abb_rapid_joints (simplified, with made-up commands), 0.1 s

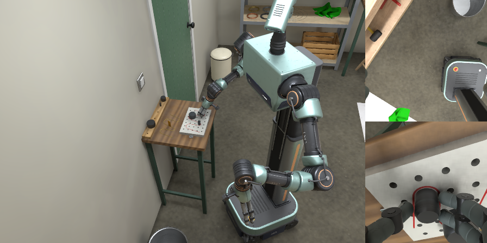R joints -40 31 123 2 -69 -17, 276 -395 43, 27 -28 -92, 76 65 3, 27, tips 0 -23 145, 12 22 146, -12 21 146. L joints 13 51 110 57 -115 107, 433 423 271, 0 0 -100, 0 -100 0, 126, tips 0 75 145, 12 -74 147, -12 -74 147. Torso joints 886. Base. Camera 765 957 1376, -18 -69 -70, -94 34 -9
T_ROB_R: MoveAbsJ [-40.1,31.4,122.5,2.4,-69.3,-17.5], v10, fine, tool0;
T_ROB_R: g_MoveTo 27.0;
T_ROB_R: Set_thumb [0.0,-22.9,144.8];
T_ROB_R: Set_index [11.5,22.0,146.0];
T_ROB_R: Set_middle [-11.5,20.6,146.1];
T_ROB_L: MoveAbsJ [13.2,51.0,110.3,56.9,-115.2,107.4], v10, fine, tool0;
T_ROB_L: g_MoveTo 126.1;
T_ROB_L: Set_thumb [0.0,75.1,145.4];
T_ROB_L: Set_index [11.5,-74.1,146.5];
T_ROB_L: Set_middle [-11.5,-74.1,146.5];
Set_torso [885.9];
Set_base [0.0,0.0,0.0];

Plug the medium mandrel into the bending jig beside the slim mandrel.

T_ROB_R: MoveAbsJ [-40.8,34.1,124.7,3.7,-70.8,-15.5], v150, fine, tool0;
T_ROB_R: g_MoveTo 29.1;
T_ROB_R: Set_thumb [0.0,-23.0,144.8];
T_ROB_R: Set_index [11.5,22.2,145.9];
T_ROB_R: Set_middle [-11.5,22.6,146.1];
T_ROB_L: MoveAbsJ [13.2,51.0,110.3,56.8,-115.3,107.4], v10, fine, tool0;
Set_base [-0.1,-0.1,0.0];
